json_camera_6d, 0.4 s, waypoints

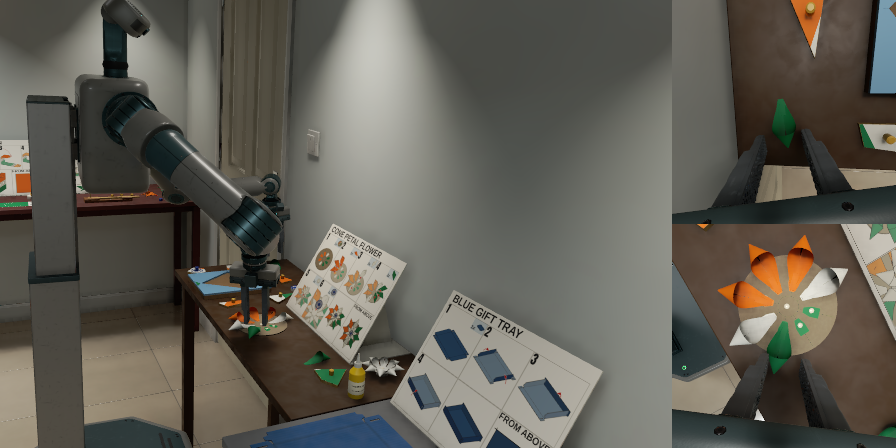R -224 267 1737, -3 93 36, 99 8 -14, 41. L -235 103 2346, 1 95 30, -81 18 -55, 47. Camera 758, 7 -97 -25
{"right": {"position": [-0.224, 0.267, 1.737], "rotation": [0.159, -0.356, 0.921, 0.987, 0.083, -0.139], "gripper": 0.041}, "left": {"position": [-0.235, 0.103, 2.346], "rotation": [0.581, 0.238, -0.778, -0.814, 0.182, -0.552], "gripper": 0.047}}

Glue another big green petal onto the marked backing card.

{"right": {"position": [-0.164, 0.260, 1.695], "rotation": [-0.565, -0.287, 0.774, 0.824, -0.241, 0.513], "gripper": 0.047}, "left": {"position": [-0.235, 0.103, 2.346], "rotation": [0.581, 0.239, -0.778, -0.814, 0.182, -0.552], "gripper": 0.047}}
